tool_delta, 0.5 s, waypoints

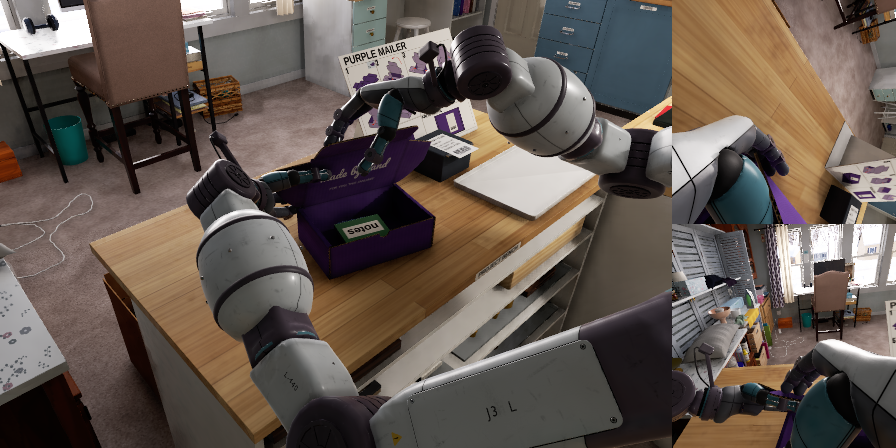R 24 405 807, -54 78 -30, -50 -1 87, 85, tips 21 8 153, 30 108 155, 9 117 154. L -49 520 893, 82 4 58, 35 -84 -43, 75, tips 9 -8 152, 30 -97 154, 8 -110 155. Base. Camera 652, 0 57 82, 100 0 0

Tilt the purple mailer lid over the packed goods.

R474511535503500502481t500500500i500500500m496481500 L502498501501499497479t512487502i500503500m498508500 B500500500
